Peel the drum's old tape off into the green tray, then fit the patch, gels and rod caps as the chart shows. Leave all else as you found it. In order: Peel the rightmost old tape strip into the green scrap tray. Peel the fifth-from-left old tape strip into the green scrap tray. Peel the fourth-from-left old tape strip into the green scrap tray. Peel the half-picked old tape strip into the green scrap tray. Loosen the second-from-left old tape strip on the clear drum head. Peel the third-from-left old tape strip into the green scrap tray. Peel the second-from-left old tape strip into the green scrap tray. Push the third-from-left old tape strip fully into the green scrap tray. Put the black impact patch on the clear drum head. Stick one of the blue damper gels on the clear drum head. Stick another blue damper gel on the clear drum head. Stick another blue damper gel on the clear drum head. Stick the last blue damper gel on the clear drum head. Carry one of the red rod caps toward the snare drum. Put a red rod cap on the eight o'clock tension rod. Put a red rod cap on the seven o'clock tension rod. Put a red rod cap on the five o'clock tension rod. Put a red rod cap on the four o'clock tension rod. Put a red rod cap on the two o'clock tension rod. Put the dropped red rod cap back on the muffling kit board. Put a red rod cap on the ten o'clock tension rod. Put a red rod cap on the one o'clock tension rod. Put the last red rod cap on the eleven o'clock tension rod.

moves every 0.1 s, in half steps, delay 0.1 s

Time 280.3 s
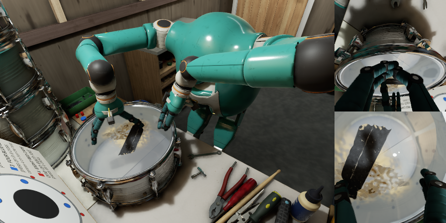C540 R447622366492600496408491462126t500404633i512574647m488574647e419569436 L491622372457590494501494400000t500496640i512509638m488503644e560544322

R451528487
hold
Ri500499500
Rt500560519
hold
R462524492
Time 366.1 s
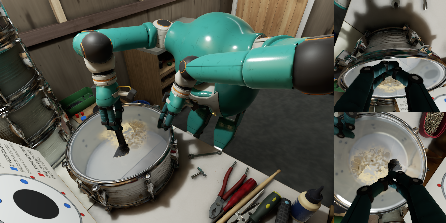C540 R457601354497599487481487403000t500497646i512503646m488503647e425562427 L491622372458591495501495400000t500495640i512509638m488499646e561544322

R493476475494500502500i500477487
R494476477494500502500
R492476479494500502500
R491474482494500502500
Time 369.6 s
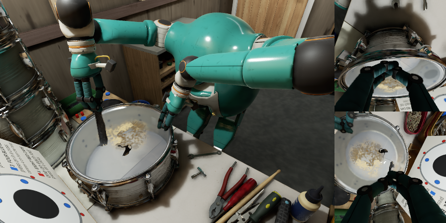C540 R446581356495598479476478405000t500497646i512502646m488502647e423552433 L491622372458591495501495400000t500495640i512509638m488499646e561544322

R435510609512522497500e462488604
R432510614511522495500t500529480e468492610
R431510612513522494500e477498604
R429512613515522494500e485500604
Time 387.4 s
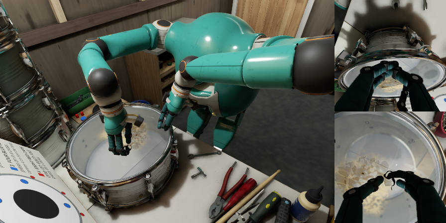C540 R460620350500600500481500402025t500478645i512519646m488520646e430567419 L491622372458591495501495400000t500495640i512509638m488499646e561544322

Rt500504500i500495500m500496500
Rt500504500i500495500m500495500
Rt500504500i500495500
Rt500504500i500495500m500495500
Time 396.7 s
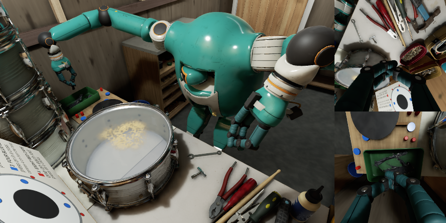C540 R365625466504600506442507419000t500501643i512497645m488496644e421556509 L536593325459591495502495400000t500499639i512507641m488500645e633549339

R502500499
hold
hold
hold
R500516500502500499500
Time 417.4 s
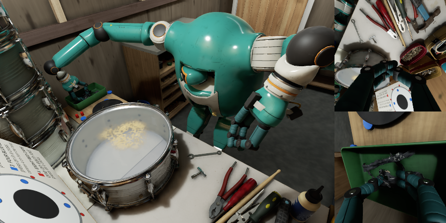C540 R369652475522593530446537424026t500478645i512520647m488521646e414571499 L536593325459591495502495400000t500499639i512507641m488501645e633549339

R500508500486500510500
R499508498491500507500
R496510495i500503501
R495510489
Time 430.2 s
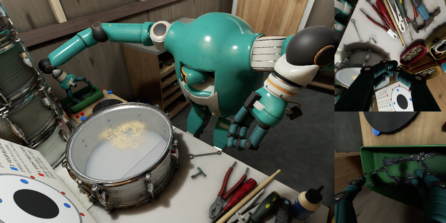C540 R370645474526589537448545427105t500437645i512563647m488556648e413571494 L536593325459591495502495400000t500499639i512507641m488501645e633549339

R500500500t500499500
hold
hold
R501508504
R500516508
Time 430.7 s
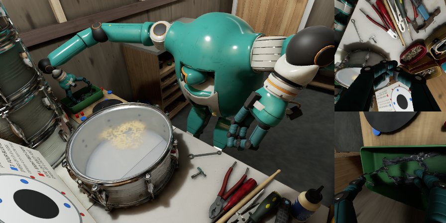C540 R370645474527589537448545427107t500437645i512562647m488561647e413571494 L536593325459591495502495400000t500499639i512507641m488501645e633549339

R501520510
R501518510
R502512506
R502510506m500501500
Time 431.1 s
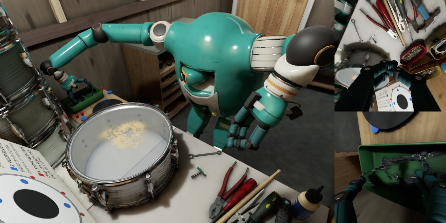C540 R370648475526589536448545427108t500437645i512562647m488561646e413572495 L536593325459591495502495400000t500499639i512507641m488501645e633549339

hold
hold
hold
R501508504505500496500t500498500i500503500m500504500
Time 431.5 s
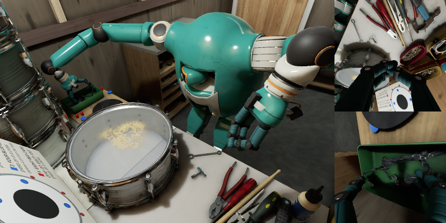C540 R370649475526590535448544426108t500437645i512562646m488561646e413572495 L536593325459591495502495400000t500499639i512507641m488501645e633549339

R502506506507500496500t500497500i500505500m500506500
R502504506509502495500t500496500i500507500m500508500
R502504506509502493500
R502506506t500495500i500508499m500509499
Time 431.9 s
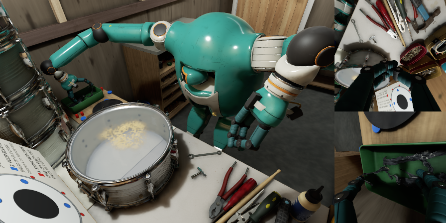C540 R370648476527589538449546428114t500434645i512565647m488565647e413572495 L536593325459591495502495400000t500499639i512507641m488501645e633549339

R502506506507500496500i500507499m500508499
R502506506507500496500t500492499i500510498m500511498
R502506506507500496500m500510498
R502506506t500493499i500511498m500513497
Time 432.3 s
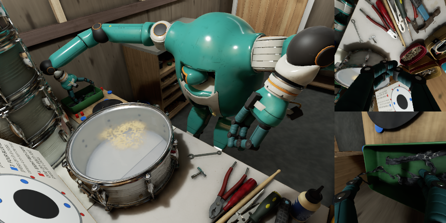C540 R371647477528588539450548428126t500427645i512571647m488569647e413572494 L536593325459591495502495400000t500499639i512507641m488501645e633549339

R502508506505502496500t500498500i500509498
Rt500500501m500511496
hold
Ri500503498
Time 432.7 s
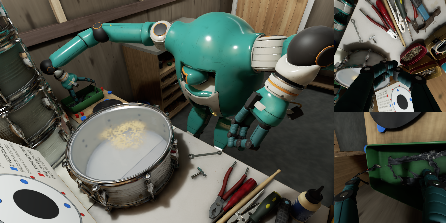C540 R371646477529587540450549429126t500425646i512577646m488573648e413572495 L536593325459591495502495400000t500499639i512507641m488501645e633549339

Ri500502498m500510495
R498510501t500502500i500498500m500504497
R498504501500502500500t500507502i500492502m500497500
R499498502495504504500t500515505i500485505m500489503
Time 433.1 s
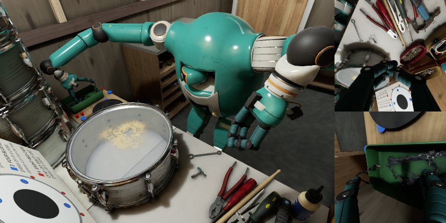C540 R371646477528588539449548429126t500427646i512575646m488572647e413571495 L536593325459591495502495400000t500499639i512507641m488501645e633549339

R499492504493506506500t500525506i500478506m500481505
R501488502491506507500t500526504i500479504m500479504
R500488500489504507500t500490495i500506497m500506497
R498490501489504507500t500484494i500510495m500510495
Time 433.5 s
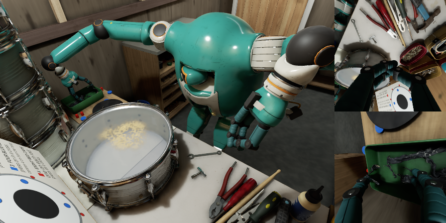C540 R371645478526591533445542428086t500451652i512554651m488554652e414569499 L536593325459591495502495400000t500499639i512507641m488501645e633549339

R499490502491504507500t500486494i500509495m500510495
R501492502491504507500t500501497
R501492502490504509500i500497499m500498499
R501492502490504509500t500505500i500495500m500496500
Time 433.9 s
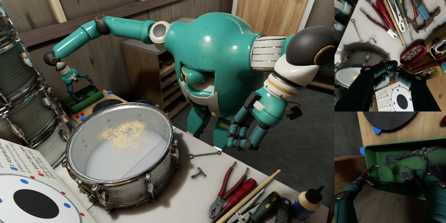C540 R371643478521594526441534427110t500437646i512564646m488565647e417565503 L536593325459591495502495400000t500499639i512507641m488501645e633549339

R499492502490504509500i500494500m500495500
R499492504489504507500t500503500i500494500m500495500
R501492504489506507500i500495500m500495500
R501492502490506509500i500494500m500495500
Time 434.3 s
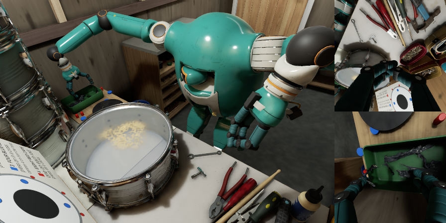C540 R371641478516597518436524427100t500441646i512557646m488559647e419561508 L536593325459591495502495400000t500499639i512507641m488501645e633549339

R501492502490504509500t500502500m500495500
R501494504492504508500t500503500i500494500m500495500
R501498504495504505500t500503500i500496500m500495500
R501500502496504501500t500507500i500495500m500495500
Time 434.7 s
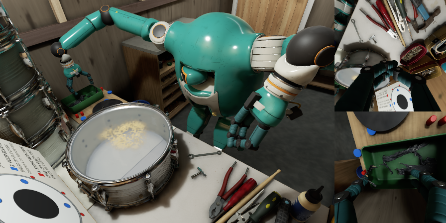C540 R371640479510599511432515428091t500444646i512551646m488552647e423556513 L536593325459591495502495400000t500499639i512507641m488501645e633549339

R501500502498504501500t500504500m500495500 L500500500
R501500504500504500500t500507500i500495500m500495500
R503500503502504499500t500502500m500495500
R503500503500504500500t500506500i500494500m500495500
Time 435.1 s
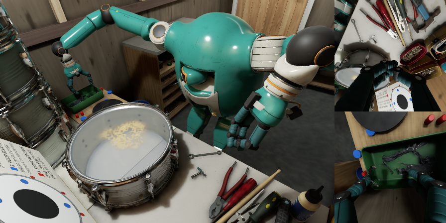C540 R371640479510599510430514430079t500450646i512546646m488547646e423555513 L536593325459591495502495400000t500499639i512507641m488501645e633549339

R501500502500504500500t500503500m500495500
R501500502500504500500t500507500i500495500m500495500
R502500501500504500500t500503500i500496500m500495500
R502500501500504500500t500506500i500493500m500492500
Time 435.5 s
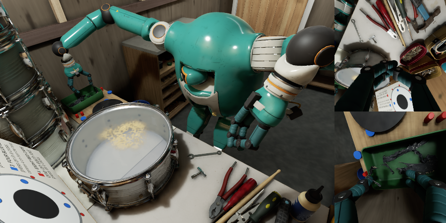C540 R371640480510599509428514432068t500456646i512541646m488541646e424555514 L536593325459591495502495400000t500499639i512507641m488501645e633549339

R493500491500506500500t500511500i500489500m500489500
R486494479500508500500t500512500i500495500m500495500
R478480465t500506500i500495500m500495500
R476468459500502500500t500505500i500497500m500497500
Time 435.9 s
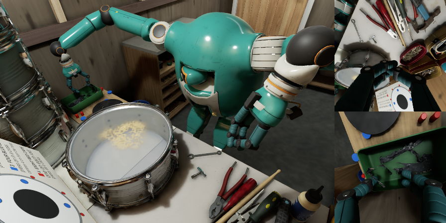C540 R370639477511599509425514435051t500465646i512533646m488533647e423556513 L536593325459591495502495400000t500499639i512507641m488501645e633549339

R483468467t500507498i500494499m500494499
R491476482t500503500i500498500m500498500
R498488494t500509498i500494499m500494499
Rt500500501i500501501m500501501
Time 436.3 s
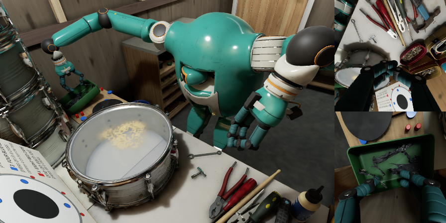C540 R366633471510599509425514436042t500470645i512528646m488529646e420559509 L536593325459591495502495400000t500499639i512507641m488501645e633549339

R502500501
Rt500497501
Rt500498500m500501500
hold
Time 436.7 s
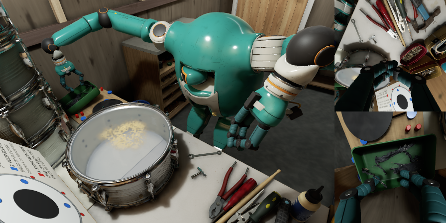C540 R367633471510599509425514436044t500468646i512529647m488530647e420559509 L536593325459591495502495400000t500499639i512507641m488501645e633549339

hold
hold
Rt500502500
Rt500502499
hold
Rt500502499
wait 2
Rt500502500
R500504500501500498500t500494500i500508500m500508500
R499510498503500495500t500485500i500514500m500514500
R499516498506498492500t500483500
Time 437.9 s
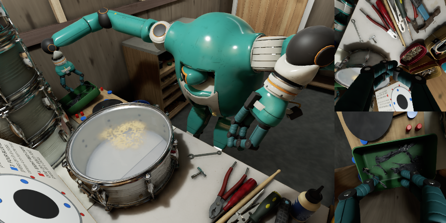C540 R367634471512599510425516436056t500462645i512536647m488536647e419560508 L536593325459591495502495400000t500499639i512507641m488501645e633549339

R498518499508498492500t500486499
R498518499508498492500t500492499
R500518500508498492500e489512474
R500520500506498492500t500499500i500501500
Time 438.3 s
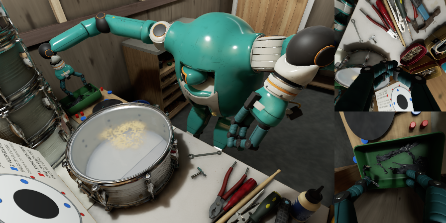C540 R367638471518597516427524436078t500449645i512543647m488543647e416564503 L536593325459591495502495400000t500499639i512507641m488501645e633549339

R498520499506498492500t500502500
R498522501508500492500t500503501
R499518498508500492500t500504501
R499518498508498492500t500504501
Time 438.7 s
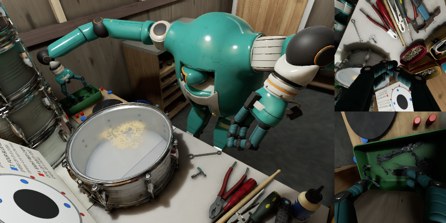C540 R366642471524595521430532437076t500451645i512543647m488543647e414568497 L536593325459591495502495400000t500499639i512507641m488501645e633549339

R499518498508498492500t500504500
R500514500t500504500
R500506500
R500500500502500499500t500503500
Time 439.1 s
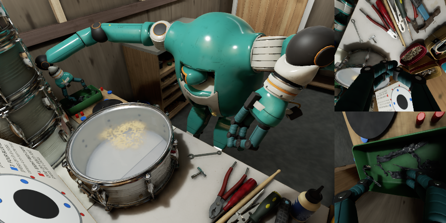C540 R366645471528593525431537437072t500455646i512543647m488543647e413571494 L536593325459591495502495400000t500499639i512507641m488501645e633549339

R500500500
hold
hold
R502506499501502498500t500493500i500508500m500508500
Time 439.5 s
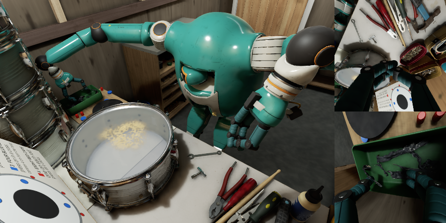C540 R366645471528593525432538438071t500456646i512543647m488543647e413571493 L536593325459591495502495400000t500499639i512507641m488501645e633549339

R506514500505504495500t500483500i500515500m500515500
R506518500506504492500t500482499
R505516503506504492500
R505516503506502492500t500497499
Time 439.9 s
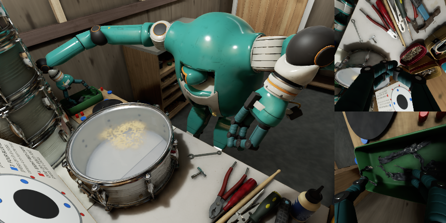C540 R368648471533590528432543441102t500439645i512557647m488557647e412575489 L536593325459591495502495400000t500499639i512507641m488501645e633549339

R503514503507500494500t500502501
Rt500503501
R503510503503500497500
R504512505t500501500m500498501
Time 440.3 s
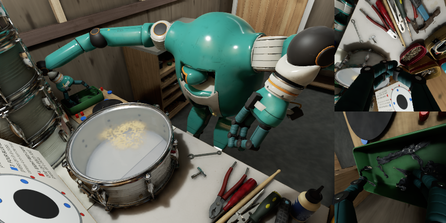C540 R368648471534589529432545442101t500440646i512557647m488560646e411576487 L536593325459591495502495400000t500499639i512507641m488501645e633549339

Ri500501499
hold
Ri500502499m500497501
hold
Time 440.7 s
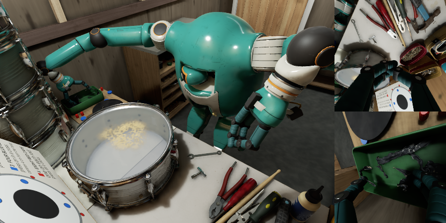C540 R368649471534589529432545442100t500441646i512557646m488559646e411576488 L536593325459591495502495400000t500499639i512507641m488501645e633549339

Rm500498501
Ri500503500
hold
Ri500504500m500498502
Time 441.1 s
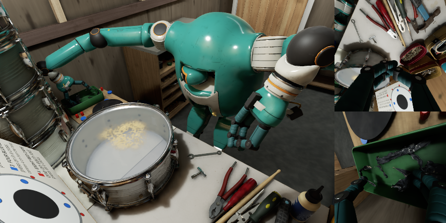C540 R368649471534589529432545442100t500441646i512559647m488558647e411576488 L536593325459591495502495400000t500499639i512507641m488501645e633549339

hold
hold
Rm500498501
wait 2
Ri500501500
Rt500497500i500504500m500502501
R504506505506500492500i500505500
R504504507508500490500t500494499i500508499m500506500
R506504507508500490500t500495499i500507499m500505500
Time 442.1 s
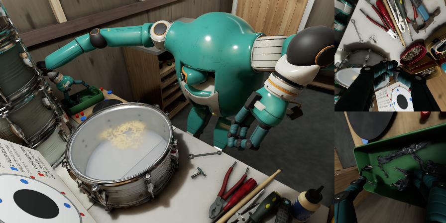C540 R368648471536588530433547443105t500438646i512561647m488559647e411576487 L536593325459591495502495400000t500499639i512507641m488501645e633549339

R507504509509500489500t500493499i500509499m500508500
R507504509509500489500t500494499i500508499
R507504509509500489500t500494499i500508499m500507499
R507504509509500489500t500494499i500508499m500507499
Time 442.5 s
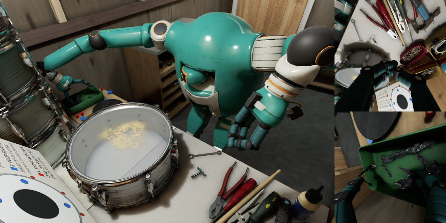C540 R369646472540585534435552444119t500431645i512568646m488567647e411578484 L536593325459591495502495400000t500499639i512507641m488501645e633549339

R507504509509500489500t500493499i500508499m500508499
R507504509511500489500t500493499i500508499m500508499
R507504509511500489500i500508499m500509499
R506504507511502489500t500497500i500507498m500508498
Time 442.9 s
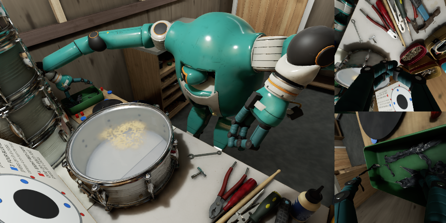C540 R369645473543583536437556446126t500426644i512574646m488573647e411578482 L536593325459591495502495400000t500499639i512507641m488501645e633549339

R504506507511502487500t500500501
R504506507511500487500t500502502
R504508507513500488500t500503502i500502500
R504508507513500488500i500500501m500502499
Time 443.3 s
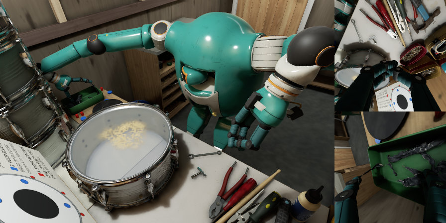C540 R370644474547579539440561448126t500427646i512579645m488577646e410580477 L536593325459591495502495400000t500499639i512507641m488501645e633549339

R506510507511500489500i500498500
Rt500499500i500499500m500500499
Rt500498499i500497500m500499500
R508512508t500497498i500496500
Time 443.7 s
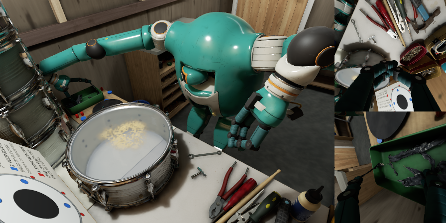C540 R369643473549577541442564449126t500428647i512579645m488577645e411583470 L536593325459591495502495400000t500499639i512507641m488501645e633549339

Rt500497498i500495501m500499501
Rt500497498i500495501m500499501
Rt500497499i500498501m500499501
Rt500499500
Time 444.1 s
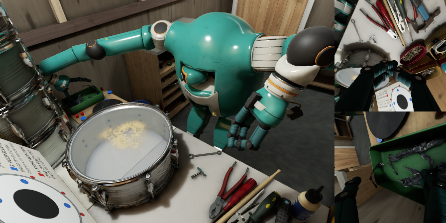C540 R369643474549577542442564450126t500425645i512574646m488575646e411584469 L536593325459591495502495400000t500499639i512507641m488501645e633549339

Ri500499501m500499500
Rm500498500
Ri500500501
Ri500501500
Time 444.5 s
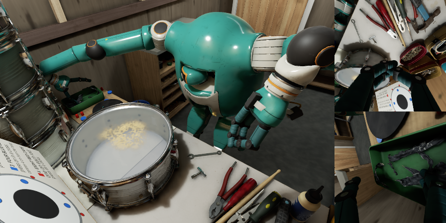C540 R369643474549576542442564450126t500425645i512573647m488574646e411584469 L536593325459591495502495400000t500499639i512507641m488501645e633549339

hold
hold
hold
Ri500501499m500500501
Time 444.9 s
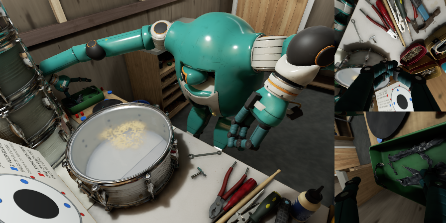C540 R369643474549576542442565450126t500425645i512573647m488574646e411584469 L536593325459591495502495400000t500499639i512507641m488501645e633549339

hold
hold
hold
R505512505503500495500t500502500i500498500m500498500
R504512505501500498500t500506502i500495502m500496501
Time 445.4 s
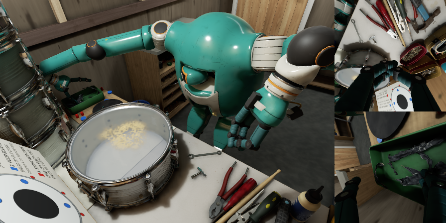C540 R369643474549576542442565451126t500425645i512574646m488573647e411584469 L536593325459591495502495400000t500499639i512507641m488501645e633549339

R505514505503498497500t500516505i500487504m500489503
R506512507503496495500t500520505i500484504m500486504
R505512503503496495500t500527504i500479504m500480504
R502510501501496498500t500523501i500482502m500483502
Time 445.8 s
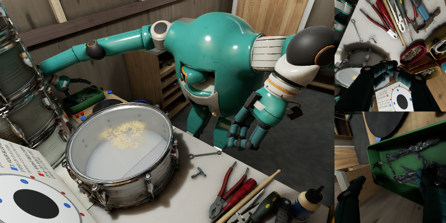C540 R369644474548577542442564449107t500439650i512562650m488563650e411584470 L536593325459591495502495400000t500499639i512507641m488501645e633549339

R502508501502496499500t500485495i500511496m500511496
R501504502500496500500t500481496i500514496m500515496
R500504500500496500500t500496497i500503497m500504497
R498508499500496500500t500497497i500505497m500508496
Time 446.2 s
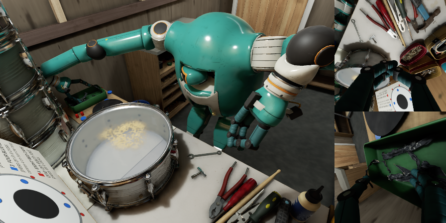C540 R369645475547576544444565448098t500440649i512556650m488555650e411584471 L536593325459591495502495400000t500499639i512507641m488501645e633549339

R498508499500496500500m500506497
R498508501498494501500t500496498i500505498m500506497
R498508501498494501500i500505498m500506497
R498508499m500507497
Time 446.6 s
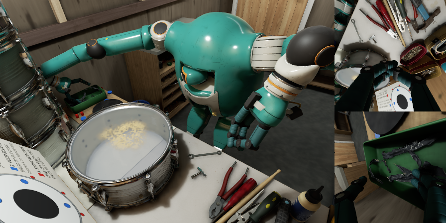C540 R368646475545577545445564446099t500439646i512556648m488555648e411584472 L536593325459591495502495400000t500499639i512507641m488501645e633549339

R498508499500498500500i500506498m500508498
Ri500508499m500509499
Rm500510499
Ri500509499m500510499
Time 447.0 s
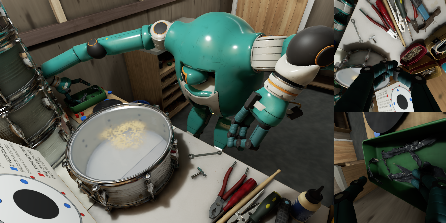C540 R368647475544577545446563445098t500440646i512555646m488555646e411583472 L536593325459591495502495400000t500499639i512507641m488501645e633549339

Rm500510499
Ri500509499m500511499
Ri500510499
Ri500510498m500512498
Ri500510498m500512498
Ri500510498m500513498
Ri500511498
R499510498500498500500m500514497
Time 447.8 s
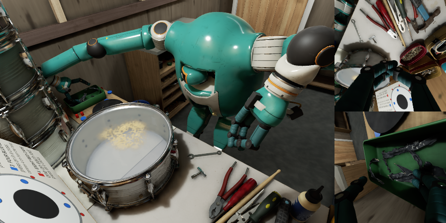C540 R368646475544577545446563445100t500440646i512557647m488557647e411583473 L536593325459591495502495400000t500499639i512507641m488501645e633549339

R500512500495496504500
R502514501490496509500i500511498m500514497
R502516501487498512500
R502516499485500512500m500514497
